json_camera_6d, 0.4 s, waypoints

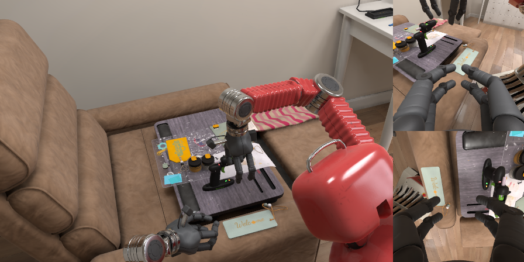R 131 117 1079, 11 79 60, -22 -57 79, 66, tips 18 -41 143, 18 41 143, -18 41 143, -18 -41 143. L 36 264 977, 64 -1 77, 71 38 -59, 9, tips 18 13 146, 18 -13 147, -18 -13 147, -18 13 147. Camera 990, -7 -79 -60
{"right": {"position": [0.131, 0.117, 1.079], "rotation": [-0.969, 0.223, -0.111, -0.222, -0.568, 0.793], "gripper": 0.066, "thumb": [0.018, -0.041, 0.143], "index": [0.018, 0.041, 0.143], "middle": [-0.018, 0.041, 0.143], "ring": [-0.018, -0.041, 0.143]}, "left": {"position": [0.036, 0.264, 0.977], "rotation": [0.285, -0.925, -0.253, 0.711, 0.381, -0.591], "gripper": 0.009, "thumb": [0.018, 0.013, 0.146], "index": [0.018, -0.013, 0.147], "middle": [-0.018, -0.013, 0.147], "ring": [-0.018, 0.013, 0.147]}}

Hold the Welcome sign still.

{"right": {"position": [0.073, 0.016, 1.196], "rotation": [-0.972, 0.231, -0.049, -0.179, -0.583, 0.793], "gripper": 0.066, "thumb": [0.018, -0.041, 0.143], "index": [0.018, 0.041, 0.143], "middle": [-0.018, 0.041, 0.143], "ring": [-0.018, -0.041, 0.143]}, "left": {"position": [0.036, 0.264, 0.976], "rotation": [0.287, -0.923, -0.255, 0.705, 0.384, -0.597], "gripper": 0.009, "thumb": [0.018, 0.013, 0.146], "index": [0.018, -0.013, 0.147], "middle": [-0.018, -0.013, 0.147], "ring": [-0.018, 0.013, 0.147]}}
